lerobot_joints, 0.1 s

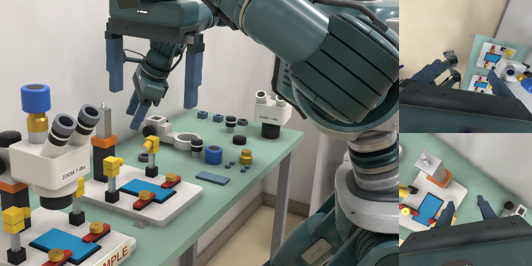R joints 96 34 -102 111 -113 80 53, 490 -123 138, 39 -8 -91, 40 -88 25, 54. L joints 150 76 -118 113 -64 112 -71, 329 366 351, 1 -1 -100, 94 -35 1, 110. Torso joints 361. Base. Camera 175 1018 541, 12 -93 -35, -99 -15 4
{"right_j1.pos": 95.6, "right_j2.pos": 34.1, "right_j3.pos": -102.1, "right_j4.pos": 110.6, "right_j5.pos": -112.9, "right_j6.pos": 80.0, "right_j7.pos": 53.5, "right_grip.pos": 49, "left_j1.pos": 150.5, "left_j2.pos": 75.7, "left_j3.pos": -118.0, "left_j4.pos": 113.1, "left_j5.pos": -64.3, "left_j6.pos": 112.4, "left_j7.pos": -71.4, "left_grip.pos": 100, "t1.pos": 360.9, "forward.pos": 0.0, "left.pos": 0.0, "turn_left.pos": 0.0}

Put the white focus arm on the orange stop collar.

{"right_j1.pos": 96.2, "right_j2.pos": 37.2, "right_j3.pos": -103.1, "right_j4.pos": 111.3, "right_j5.pos": -111.2, "right_j6.pos": 78.3, "right_j7.pos": 41.4, "right_grip.pos": 49, "left_j1.pos": 150.5, "left_j2.pos": 75.7, "left_j3.pos": -118.0, "left_j4.pos": 113.1, "left_j5.pos": -64.3, "left_j6.pos": 112.4, "left_j7.pos": -71.4, "left_grip.pos": 100, "t1.pos": 360.9, "forward.pos": 0.0, "left.pos": 0.0, "turn_left.pos": 0.0}
